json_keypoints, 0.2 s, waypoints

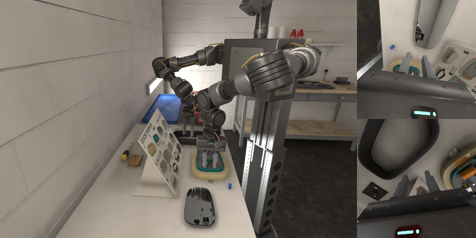R 325 -209 92, 0 0 -100, -49 87 0, 43. L 450 201 147, 1 0 -100, 86 -51 0, 29. Base. Camera 893 808 625, -41 -84 -35, -90 44 0
{"right": {"points": [325.3, -209.4, 212.1, 340.8, -236.5, 92.0, 309.7, -182.0, 92.1]}, "left": {"points": [449.4, 200.1, 267.2, 471.3, 188.3, 147.2, 429.2, 212.9, 147.1]}, "base": [0.0, 0.0, 0.000]}

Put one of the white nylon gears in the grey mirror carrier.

{"right": {"points": [337.3, -280.1, 206.9, 348.1, -309.4, 86.9, 326.4, -250.5, 87.0]}, "left": {"points": [449.3, 199.9, 267.3, 471.2, 188.1, 147.4, 429.1, 212.7, 147.2]}}
